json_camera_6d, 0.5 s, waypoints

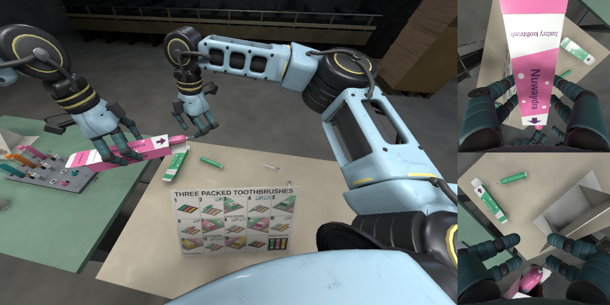R -101 -62 473, -5 69 72, 76 50 -42, 33, tips 19 -25 110, 19 25 109, -19 25 109, -19 -25 109. L -249 -6 391, 17 62 76, -31 -70 64, 46, tips 19 31 131, 19 -31 131, -19 -30 130, -19 32 131. Base. Head -20 50. Camera 1567, 0 -64 -77
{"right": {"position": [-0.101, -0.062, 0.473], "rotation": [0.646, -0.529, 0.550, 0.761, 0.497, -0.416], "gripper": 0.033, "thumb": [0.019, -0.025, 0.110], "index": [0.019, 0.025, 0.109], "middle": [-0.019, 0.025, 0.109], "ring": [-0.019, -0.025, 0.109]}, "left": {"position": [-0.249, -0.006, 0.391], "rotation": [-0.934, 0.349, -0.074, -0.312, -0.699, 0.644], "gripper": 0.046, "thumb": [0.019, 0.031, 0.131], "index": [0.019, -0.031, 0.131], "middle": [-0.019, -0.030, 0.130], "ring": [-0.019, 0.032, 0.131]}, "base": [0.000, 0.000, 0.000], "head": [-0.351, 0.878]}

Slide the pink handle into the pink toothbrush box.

{"right": {"position": [-0.166, -0.044, 0.458], "rotation": [0.648, -0.529, 0.549, 0.760, 0.501, -0.414], "gripper": 0.033, "thumb": [0.019, -0.025, 0.110], "index": [0.019, 0.026, 0.109], "middle": [-0.019, 0.026, 0.109], "ring": [-0.019, -0.026, 0.109]}, "left": {"position": [-0.250, -0.006, 0.391], "rotation": [-0.934, 0.350, -0.072, -0.312, -0.699, 0.644], "gripper": 0.031, "thumb": [0.019, 0.022, 0.129], "index": [0.019, -0.017, 0.127], "middle": [-0.019, -0.016, 0.127], "ring": [-0.019, 0.018, 0.128]}, "base": [0.000, 0.000, 0.000], "head": [-0.349, 0.877]}
